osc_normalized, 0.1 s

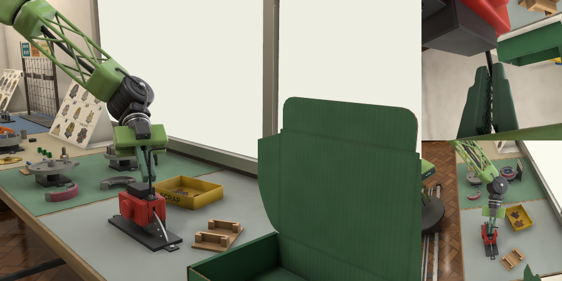R 1031 -92 124, 37 -70 -61, 87 49 -3, 5. Base. Camera 1285 -922 395, -15 97 -21, 99 15 -2

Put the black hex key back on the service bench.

[-0.023, 0.022, 0.045, 0.054, 0.018, -0.025, 1.00, 0.000, 0.000, 0.000]
